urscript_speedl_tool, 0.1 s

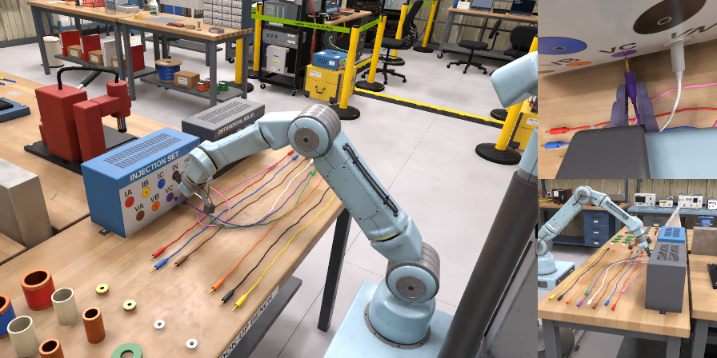R -217 661 1002, -44 86 25, 50 0 86, 11. Camera 1596, 3 50 87, 100 -6 0

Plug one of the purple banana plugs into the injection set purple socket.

speedl(in_tool([0.011, -0.007, 0.006, 0.00, 0.00, 0.00]), a=5)
rq_move(255)
